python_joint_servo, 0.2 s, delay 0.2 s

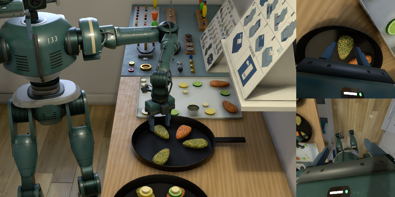R joints 158 15 -117 76 -27 105 -126, 346 -67 475, 0 0 -100, 0 -100 0, 110. L joints 41 91 -53 115 85 -78 -138, 342 432 39, 1 0 -100, -28 96 0, 61. Torso joints 393. Base. Camera 1650 70 1014, -82 20 -53, 24 97 -1
right.servo_j([2.766, 0.259, -2.037, 1.331, -0.467, 1.834, -2.205])
right.gripper.move(0.110)
left.servo_j([0.712, 1.588, -0.926, 2.016, 1.486, -1.366, -2.413])
left.gripper.move(0.061)
torso.move(0.393)
base.move(0.000, 0.000, 0.000)

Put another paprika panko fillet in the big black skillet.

left.servo_j([0.730, 1.661, -0.904, 1.990, 1.558, -1.381, -2.313])
